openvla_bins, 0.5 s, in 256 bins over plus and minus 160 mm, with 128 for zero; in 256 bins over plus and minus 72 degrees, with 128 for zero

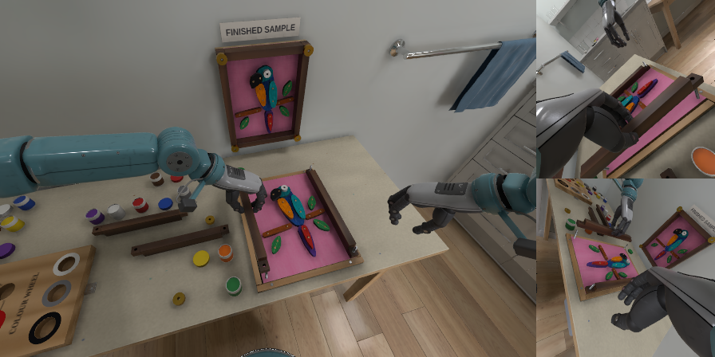R 294 94 464, 0 66 75, -76 -49 43, 27, tips 15 26 125, 24 67 126, 6 68 125. L -49 71 539, 3 67 74, -96 22 -16, 16, tips 16 -31 124, 24 -62 125, 6 -62 125. Base. Head 0 49. Camera 555, 0 -66 -75

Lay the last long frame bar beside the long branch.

128 128 128 128 128 128 72 128 128 128 128 128 128 128 128 128 134 134 132 128 130 131 4 128 128 128 128 128 128 128 128 128 128 128 128 128 128
